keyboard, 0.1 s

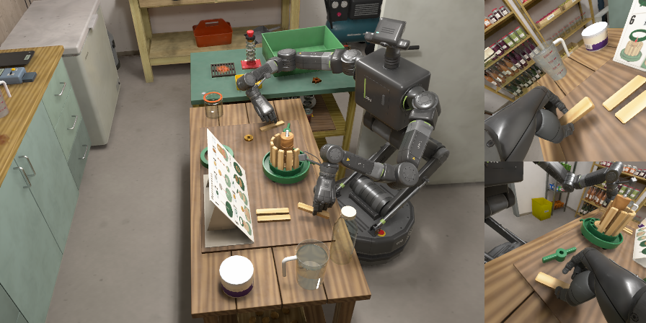R 101 1224 1710, 33 93 16, 44 0 -90, 16, tips 15 25 125, 16 70 126, 6 43 74, -10 40 66, -21 39 60. L 227 1212 1104, -16 99 1, 13 1 99, 9, tips 15 -30 124, 15 -63 125, 7 -44 64, -10 -42 57, -22 -41 52. Base. Camera 1286, -2 66 75, 100 4 0

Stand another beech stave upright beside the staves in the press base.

R> x1 L> a1 r5 w15 i1 e1 j4 x9 thumb 0 -1 0 index 0 1 0
